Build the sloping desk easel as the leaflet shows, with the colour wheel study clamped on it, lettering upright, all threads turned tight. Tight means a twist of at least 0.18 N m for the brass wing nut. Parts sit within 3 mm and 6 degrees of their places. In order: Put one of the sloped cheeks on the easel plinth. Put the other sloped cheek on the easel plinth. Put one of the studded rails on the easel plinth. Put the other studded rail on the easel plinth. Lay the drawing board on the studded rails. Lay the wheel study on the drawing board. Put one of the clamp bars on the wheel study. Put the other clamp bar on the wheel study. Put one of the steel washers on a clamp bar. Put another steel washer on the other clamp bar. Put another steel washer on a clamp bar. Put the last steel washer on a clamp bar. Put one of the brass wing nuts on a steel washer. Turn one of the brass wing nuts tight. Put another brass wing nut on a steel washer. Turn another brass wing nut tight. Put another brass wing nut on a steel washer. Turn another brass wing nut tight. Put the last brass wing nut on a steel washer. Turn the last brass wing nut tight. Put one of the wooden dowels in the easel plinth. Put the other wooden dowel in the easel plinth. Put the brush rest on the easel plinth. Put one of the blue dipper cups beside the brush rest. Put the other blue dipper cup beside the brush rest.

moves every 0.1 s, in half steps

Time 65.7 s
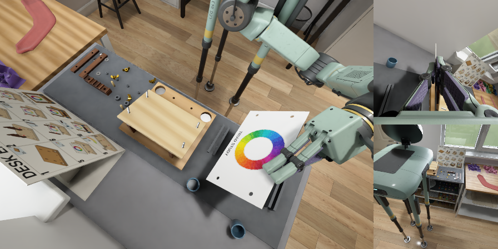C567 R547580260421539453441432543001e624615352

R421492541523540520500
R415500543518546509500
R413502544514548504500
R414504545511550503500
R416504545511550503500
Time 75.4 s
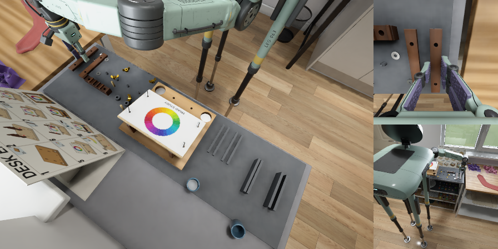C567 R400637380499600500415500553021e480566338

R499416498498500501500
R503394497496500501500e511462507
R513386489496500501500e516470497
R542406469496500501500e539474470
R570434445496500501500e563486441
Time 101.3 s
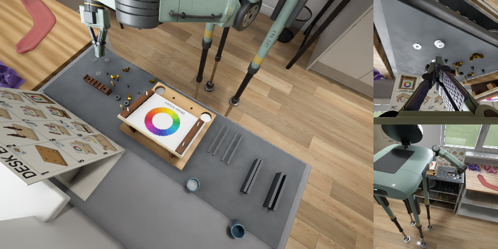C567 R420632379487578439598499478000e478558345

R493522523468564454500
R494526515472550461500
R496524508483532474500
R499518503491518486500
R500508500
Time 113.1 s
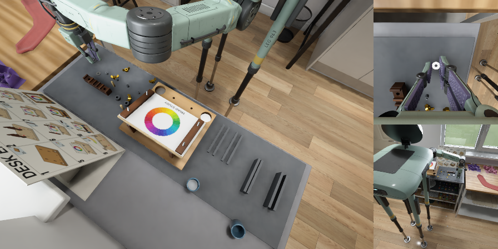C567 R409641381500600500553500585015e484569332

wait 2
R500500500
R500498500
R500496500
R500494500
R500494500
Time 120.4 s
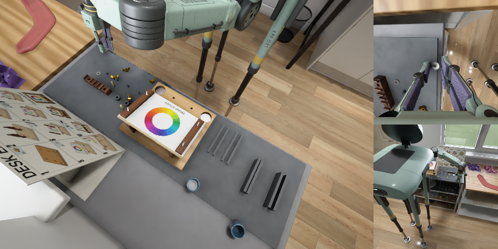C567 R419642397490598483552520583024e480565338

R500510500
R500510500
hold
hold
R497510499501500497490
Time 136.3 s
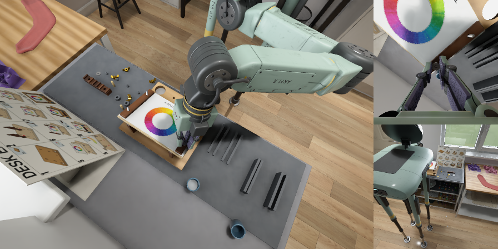C567 R505613284486597478595519524015e598576320

hold
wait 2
R499508498
R499516496
hold
R499504498
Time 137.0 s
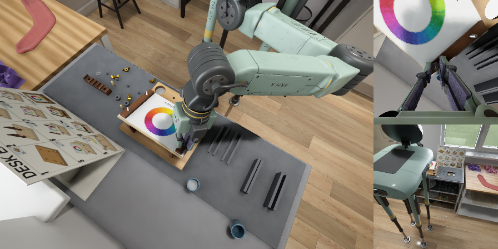C567 R505615284486597478595519524015e598577320

hold
hold
R500500500500500500507
hold
hold
hold
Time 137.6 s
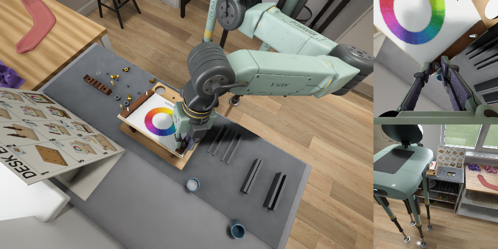C567 R505615284486597478595519524022e598577320

hold
hold
R501482504
R501464510
R489458525500498500500
R470466542502494499500
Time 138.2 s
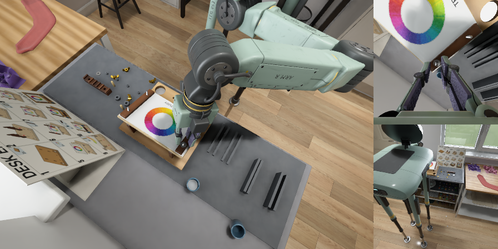C567 R505609286486597478595519524023e598574320

R438480561504490501500
R415496575506488500500
R403504583508486499500
R404506585508482499500
R404504585509480501500
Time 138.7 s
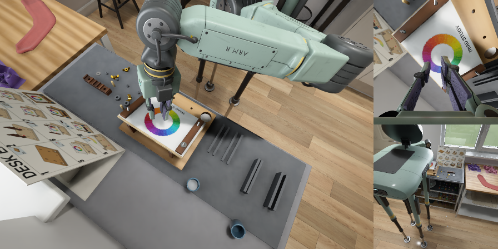C567 R484607305489598482592517537023e579565312

R401504588509480501500
R403504583508480499500
R404504585508478499500
R402504585509476501500
R402506585511476501500
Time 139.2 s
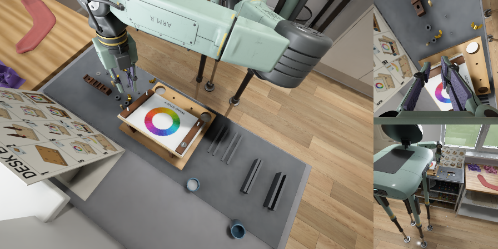C567 R458608328493599487582513555023e548556309

R403504583510478499500e373518504
R403504583508478499500e373528511
R403506583508478499500e378514526
R401506588508478499500e381498542
R402508585506478500500e387502548
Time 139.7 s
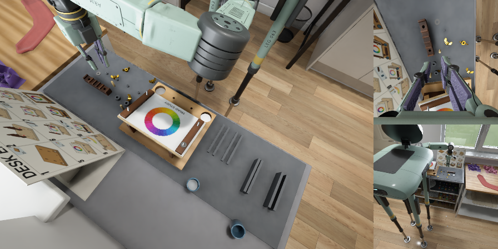C567 R432610350497600494569506572022e515558315

R407518582506480500500
R427550564506482498500
R449586544506484498500
R473606520504486501500
R491606505503488501500
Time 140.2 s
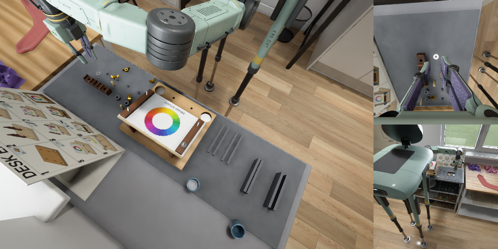C567 R415625365500600499557501582022e495566324

R499586498503492501500
R501556497503496501500
R501530497
hold
hold
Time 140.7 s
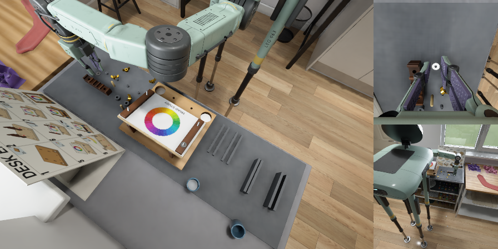C567 R415639365500600500553500585022e494573322

hold
hold
R502508499
R502514499
R502516499
R500512500
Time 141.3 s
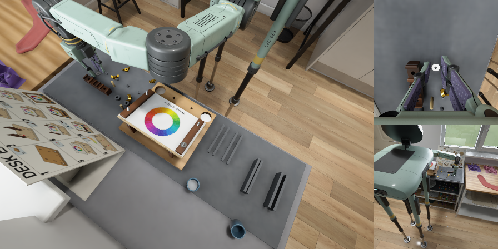C567 R415641365500600500553500585022e494574322

hold
hold
R500504500500500500495
hold
hold
hold
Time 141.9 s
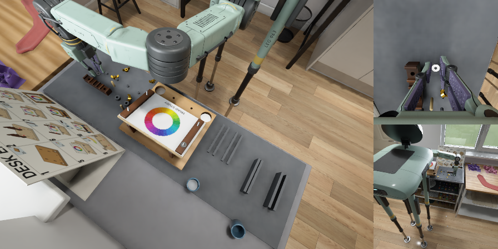C567 R415641365500600500553500585017e494574322

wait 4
R500500500
R500498500
R500496500
hold
hold
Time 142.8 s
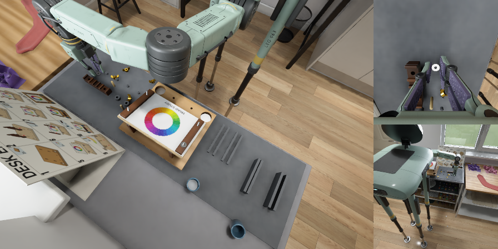C567 R415641365500600500553500585017e494574322

hold
R499492498496510501482
R499486498491524503500
R500486500481546506500
R498490501473566507500
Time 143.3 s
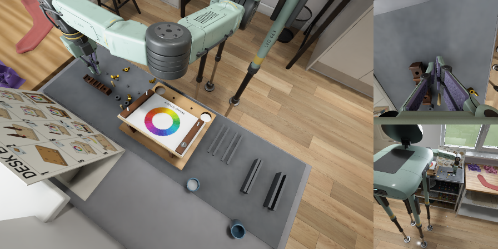C567 R415638364496599491572510569000e494571322

R497494499468576504500
R497494499464582499500
R498494501458582495500
R498494501455582492500
R498494501456578487500e484480522
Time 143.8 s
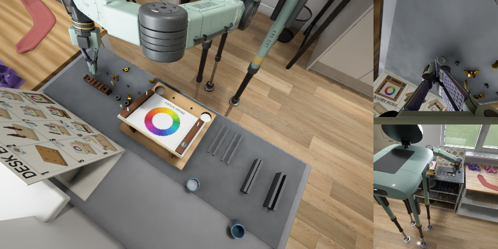C567 R414637364482592464598519498000e492563327

R498494501452578482500e482498516
R498496501450574477500
R499498503447572473500e473494528
R499498503451562474500e476502523
R498504501456552475500
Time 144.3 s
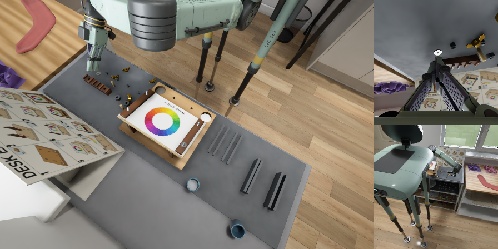C567 R414636365470576442577483438000e487562333

R497508499468536481500
R500508500479520488500
R502506499490508495500
R500502500
hold
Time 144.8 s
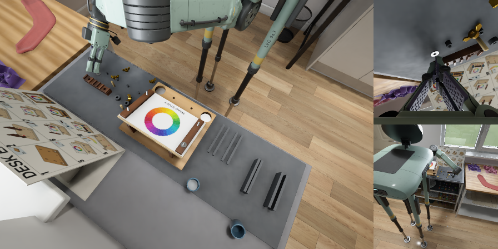C567 R414637364467569436566469432000e484560336

R500500500502500499500
hold
R500500500
hold
R498506501
R497512499
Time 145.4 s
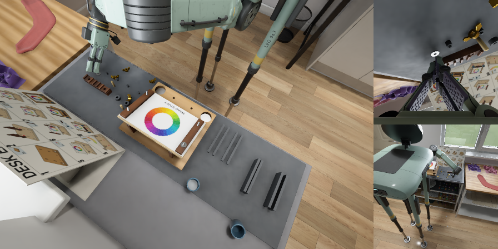C567 R414638365467570437566469432000e484561336

R499512498
R499510498
R500506500
R500506500
hold
hold
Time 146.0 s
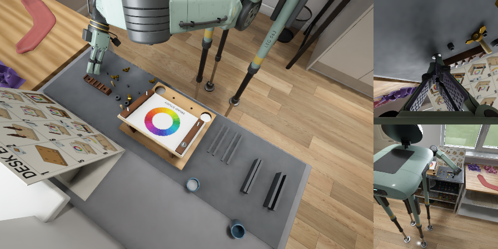C567 R413639364467570436566469432000e483562336

R508506512
R517504526
R526504540
R529504543
R530506547
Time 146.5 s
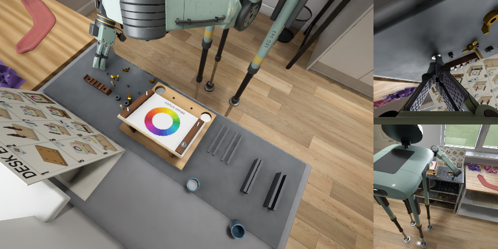C567 R419639372467569436566469432000e481561339

R530506545e484510516
R530506547e482512516
R530506547
R528506547
R527504544
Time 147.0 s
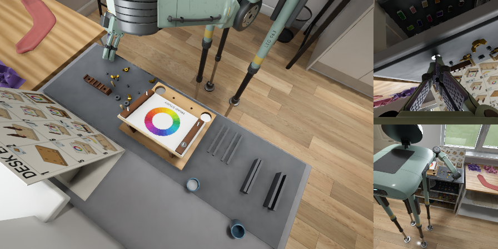C567 R426639384467569436566469432000e477563344

R522504535
R517506526
R511506515
hold
R503504501
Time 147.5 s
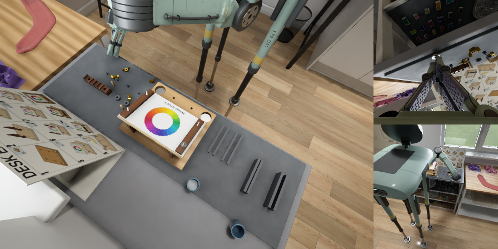C567 R429639388467570436566469432000e474563347

hold
R500504500503498501524
R500498500509490508500
R501494502520476515500
R502492499534458527500
R504492499546440535500
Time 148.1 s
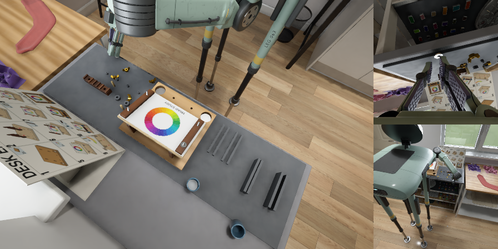C567 R429638389469575441579485441020e476565344

R506494498552428537500e530508456
R504496501552422535500e531500460
R506496500551418532500
R506498500550414530500
R508502497546412525500
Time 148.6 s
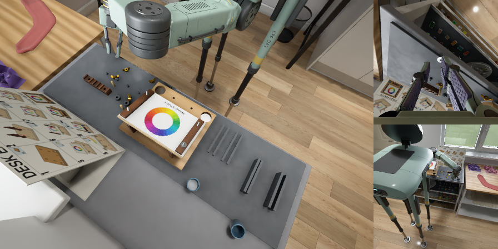C567 R431637389479590461596527512024e484569333

R508504499542412520500
R506506500539416515500
R504508499533424510500
R502510499525442506500e515534480
R502510499516462503500
